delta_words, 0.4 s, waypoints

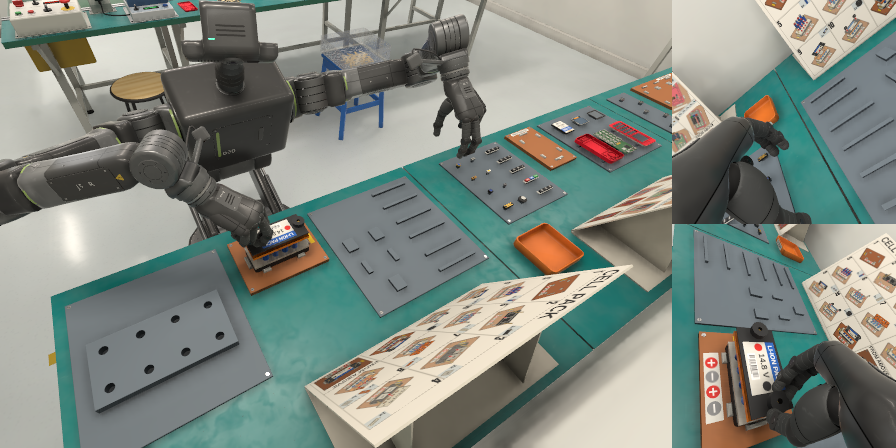R -142 553 446, 2 100 4, 99 -2 -14, 17, tips 16 31 124, 23 63 126, 6 62 125, -10 43 56, -22 42 51. L 291 491 700, 0 100 0, -51 0 86, 74, tips 15 -2 124, 24 -91 126, 7 -91 125, -10 -40 66, -21 -39 59. Base. Camera 639, 4 75 66, 100 -5 0

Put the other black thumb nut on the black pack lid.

R right 1 away 1 tipnear 2 cw 25 tipleft 2 close 14t500516495i498488496m501495498r500500500l501500500 L right 0 close 1t500500500i500500500m500501500l500500500 B500500500
